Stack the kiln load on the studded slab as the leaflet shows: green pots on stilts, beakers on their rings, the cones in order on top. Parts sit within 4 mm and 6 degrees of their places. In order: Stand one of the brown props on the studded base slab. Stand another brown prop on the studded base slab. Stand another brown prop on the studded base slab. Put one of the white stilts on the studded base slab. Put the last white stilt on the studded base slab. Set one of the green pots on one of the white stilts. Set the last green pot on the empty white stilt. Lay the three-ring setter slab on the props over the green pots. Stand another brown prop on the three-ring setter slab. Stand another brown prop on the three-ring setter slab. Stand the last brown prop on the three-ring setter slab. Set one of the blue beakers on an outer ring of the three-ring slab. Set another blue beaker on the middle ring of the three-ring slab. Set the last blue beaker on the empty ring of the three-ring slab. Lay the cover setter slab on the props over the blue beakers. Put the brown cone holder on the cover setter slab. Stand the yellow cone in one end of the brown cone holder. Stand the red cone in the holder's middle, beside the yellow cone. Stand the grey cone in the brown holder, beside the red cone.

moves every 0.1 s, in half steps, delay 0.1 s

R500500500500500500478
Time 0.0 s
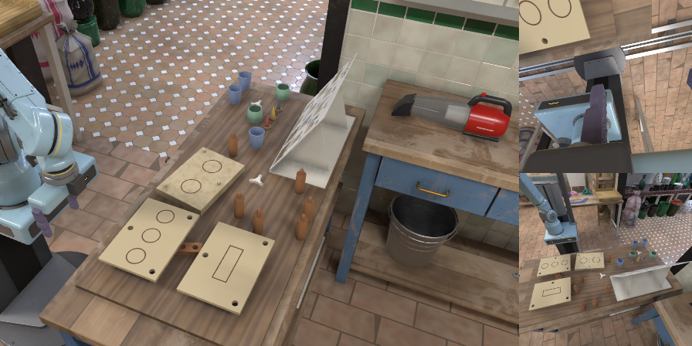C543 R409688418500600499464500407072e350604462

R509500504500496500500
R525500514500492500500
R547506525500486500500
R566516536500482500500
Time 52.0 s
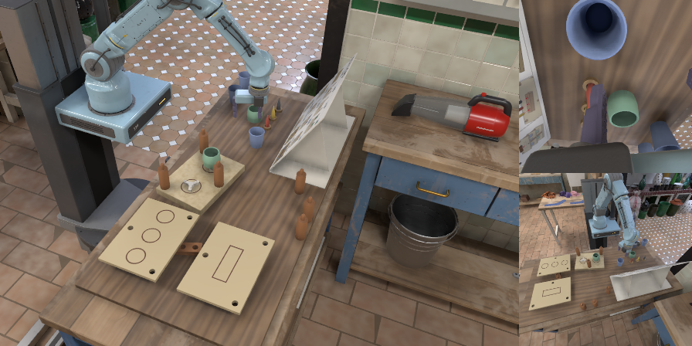C543 R510737580500600500400500504072e450632584

R521514593500528500500
R517518584500526500500
R513520560500520500500
R508520537500514500500
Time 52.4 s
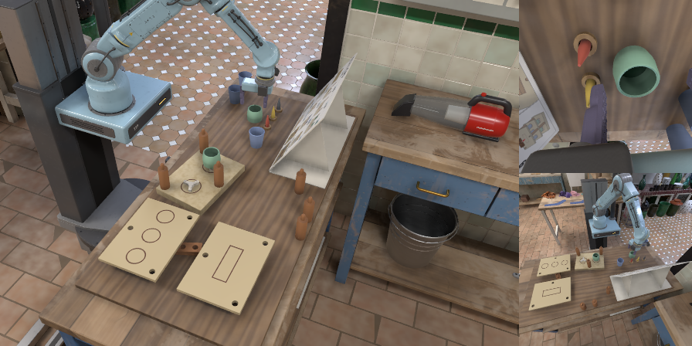C543 R514740598500600499403500523072e454635597

R505514515
R501506504
R500500500
hold
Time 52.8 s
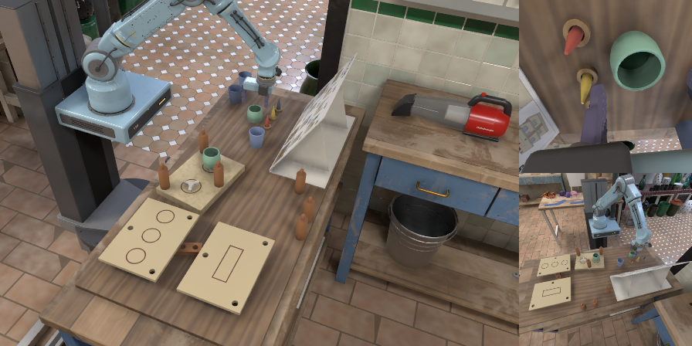C543 R514742600500600500403500525072e455636598

R500502500
R496518499500500498500e504506493
R494536501e512514493
R494546501e517522498
R495548503500500500491e518526500
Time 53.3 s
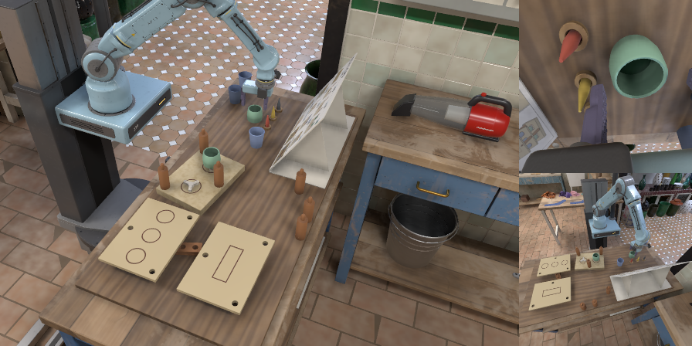C543 R514747600500600500403501526072e458639597

R496540501
R496526501
R498512501
hold
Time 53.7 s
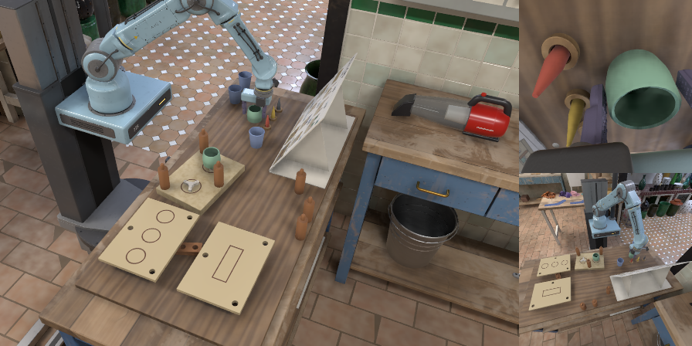C543 R513755601501600500403501526063e460643597

hold
R500500500500500500484
hold
hold
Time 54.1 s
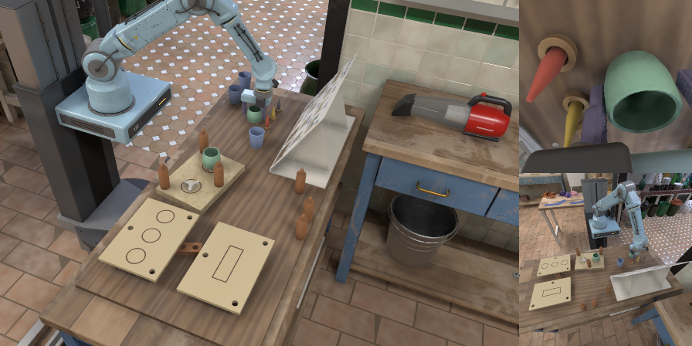C543 R513755601501600500403501526057e460643597

hold
hold
R500500500500500500492
hold
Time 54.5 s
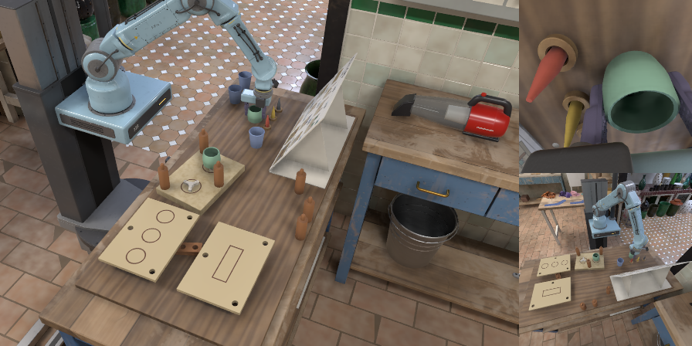C543 R513755601501600500403501526052e460643597

hold
R500484498
R499464498
R493442496
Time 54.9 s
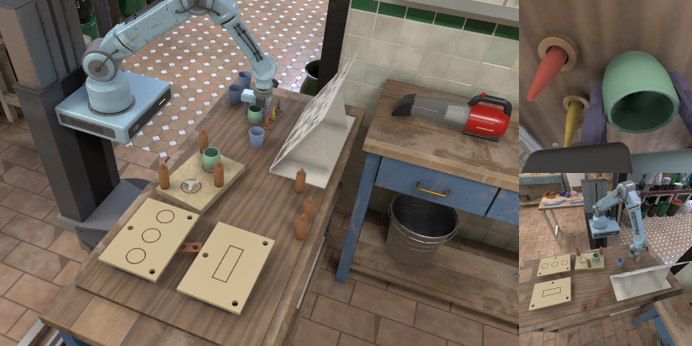C543 R513753600501600500403501525052e458640597

R489426493
R486412489
R484410488
R484414490
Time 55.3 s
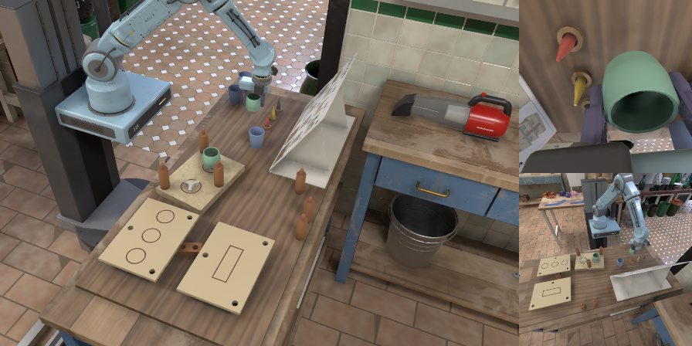C543 R510736599501600500403501526052e448629596

R484426490
R488456491
R493488494
hold
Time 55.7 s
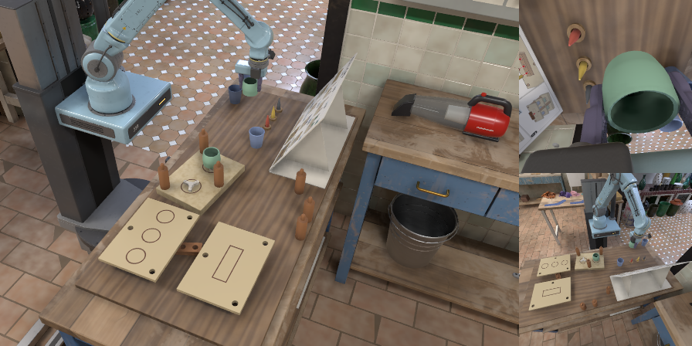C543 R507723597501600500403501525052e442624596

hold
hold
R500500500
B500499500
B500495500
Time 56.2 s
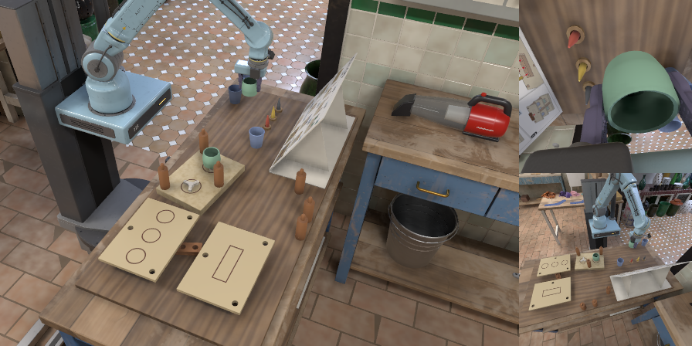C543 R507723596501600500403501525052e442624596

B500487500
B500477500
B500467500
B500459500
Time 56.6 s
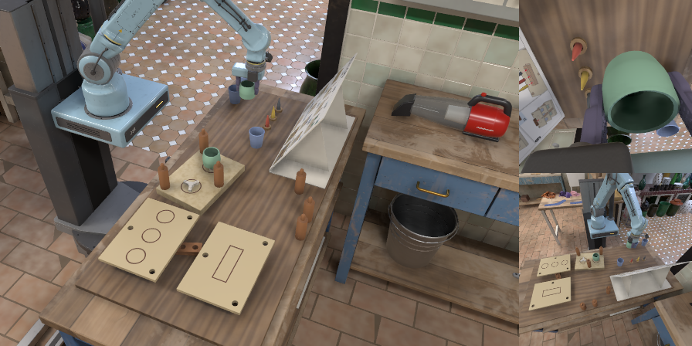C543 R503723588501600499403501525052e439624587

B500452500
B500446500
B500441500
B500437500
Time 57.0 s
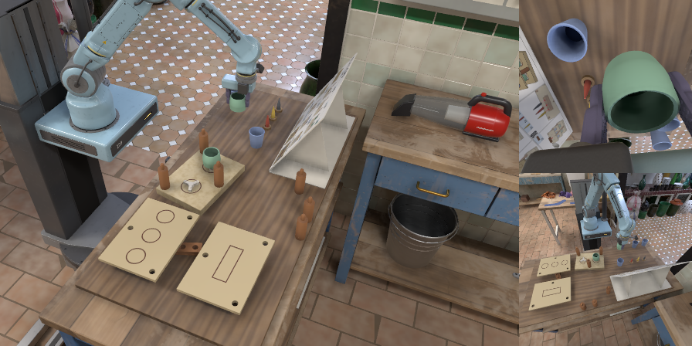C543 R495723566501600500403501525052e431624566

B500435499
B500435499
B500435500
B500436500
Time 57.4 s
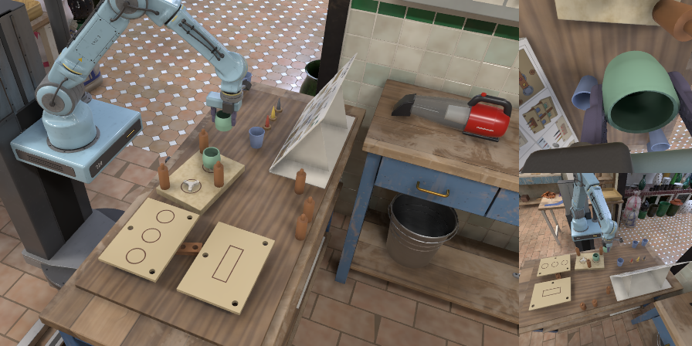C543 R485723539501600500403501526052e420624539

B500439500
B500444500
B500451500
B500458500
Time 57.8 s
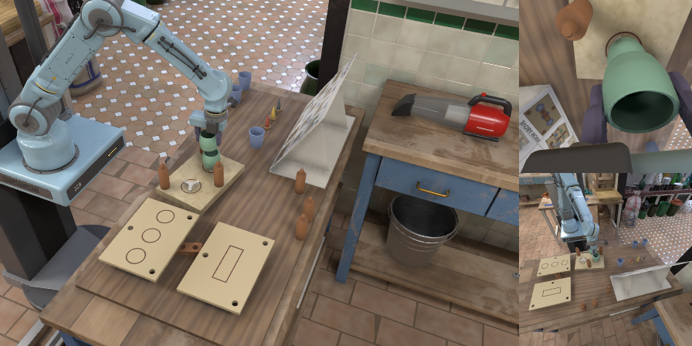C543 R476723516501600500403501526052e411624515

B500465500
B500474500
B500483500
B500492500
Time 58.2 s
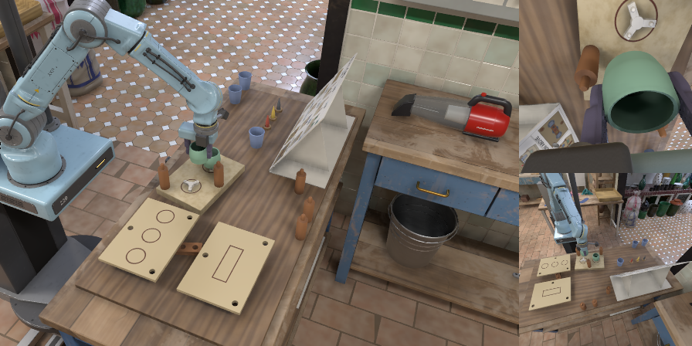C543 R471723505501600500403501526052e407624504

hold
hold
hold
hold
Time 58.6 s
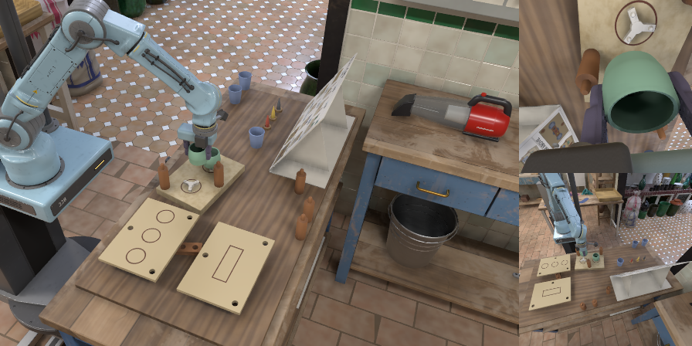C543 R471723504501600500403501526052e407624504

hold
R493518496
R485538494
R479558491
R476568488
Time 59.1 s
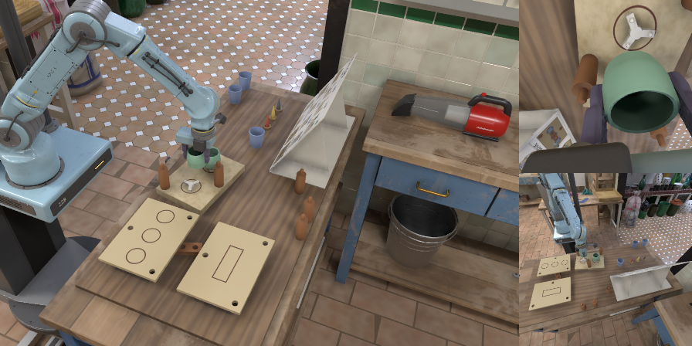C543 R469729504501600500403501526052e409625503

R478560489
R483542494
R490522498
hold
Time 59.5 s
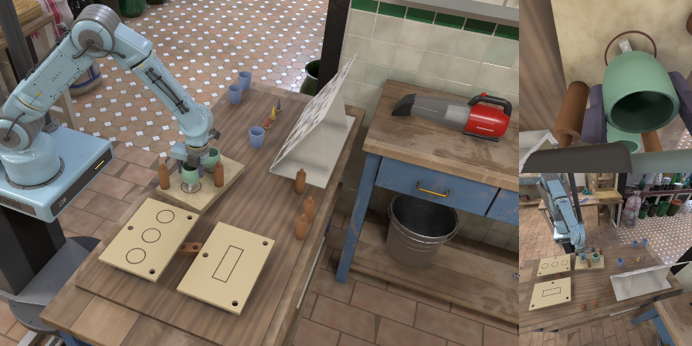C543 R465741502501600500403501526052e412629502

hold
hold
hold
R500510502
R500520502
